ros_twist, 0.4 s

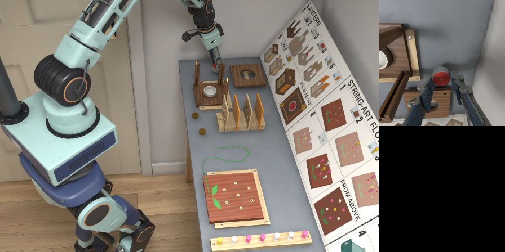R 661 -5 59, 28 -13 -95, 43 91 0, 37. Base. Camera -308 -749 1061, 49 44 -75, 69 -72 3

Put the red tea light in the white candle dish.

twist: {linear: {x: -0.053, y: -0.032, z: 0.199}, angular: {x: -0.01, y: -0.01, z: 0.25}}
gripper: {position: 0.033}
cmd_vel: {linear: {x: 0.000, y: 0.000}, angular: {z: 0.000}}
